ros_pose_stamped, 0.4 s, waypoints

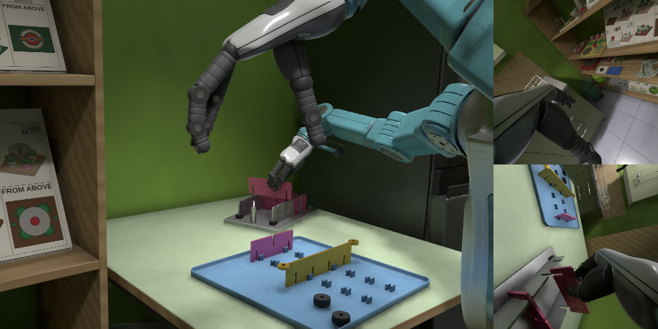R 210 -782 99, 37 -33 -87, 73 68 6, 0, tips 15 41 124, 21 55 125, 5 55 125. L 542 5 337, -1 0 -100, -100 0 1, 96, tips 15 12 123, 21 -106 124, 4 -106 125. Base. Camera 708 470 400, -31 -93 -18, -95 31 3
right_pose: {position: {x: 0.2105, y: -0.7818, z: 0.0990}, orientation: {x: 0.392, y: 0.883, z: -0.078, w: 0.247}}
right_gripper: {position: 0.0000}
right_thumb: {thumb_x: 0.0149, thumb_y: 0.0407, thumb_z: 0.1244}
right_index: {index_x: 0.0210, index_y: 0.0546, index_z: 0.1254}
right_middle: {middle_x: 0.0046, middle_y: 0.0554, middle_z: 0.1253}
left_pose: {position: {x: 0.5420, y: 0.0052, z: 0.3375}, orientation: {x: 0.707, y: -0.707, z: -0.004, w: 0.001}}
left_gripper: {position: 0.0960}
left_thumb: {thumb_x: 0.0152, thumb_y: 0.0120, thumb_z: 0.1231}
left_index: {index_x: 0.0212, index_y: -0.1057, index_z: 0.1242}
left_middle: {middle_x: 0.0041, middle_y: -0.1062, middle_z: 0.1253}
base: {forward: 0.0000, left: 0.0000, turn_left: 0.000}

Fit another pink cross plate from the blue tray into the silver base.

right_pose: {position: {x: 0.2110, y: -0.7835, z: 0.0953}, orientation: {x: 0.397, y: 0.878, z: -0.073, w: 0.258}}
right_thumb: {thumb_x: 0.0165, thumb_y: 0.0542, thumb_z: 0.1191}
right_index: {index_x: 0.0202, index_y: 0.0467, index_z: 0.1221}
right_middle: {middle_x: 0.0048, middle_y: 0.0505, middle_z: 0.1232}
left_pose: {position: {x: 0.5428, y: 0.0050, z: 0.3368}, orientation: {x: 0.707, y: -0.707, z: 0.000, w: 0.000}}
base: {forward: -0.0001, left: 0.0000, turn_left: 0.000}
